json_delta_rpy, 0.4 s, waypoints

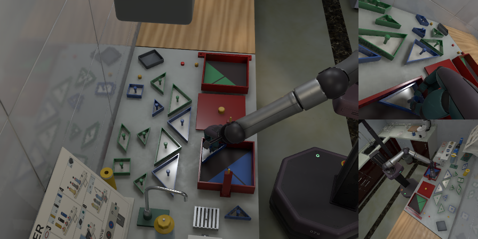R 544 404 44, 0 0 -100, 79 -61 0, 3, tips 15 34 125, 16 59 126, 6 45 63, -10 43 56, -22 42 51. Base. Camera 288 1352 1363, 25 -60 -76, -93 -38 0

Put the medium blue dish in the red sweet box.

{"arm": {"position": {"x": 1.9, "y": -0.4, "z": 0.0}, "rotation": {"roll": -0.1, "pitch": 0.1, "yaw": -1.7}, "grip": 0.00, "thumb": {"thumb_x": 1.2, "thumb_y": 9.0, "thumb_z": -2.4}, "index": {"index_x": 0.8, "index_y": -8.9, "index_z": -2.7}, "middle": {"middle_x": 0.0, "middle_y": 0.1, "middle_z": 0.1}, "ring": {"ring_x": -0.1, "ring_y": 0.3, "ring_z": -0.2}, "little": {"little_x": 0.4, "little_y": 0.0, "little_z": 0.0}}}
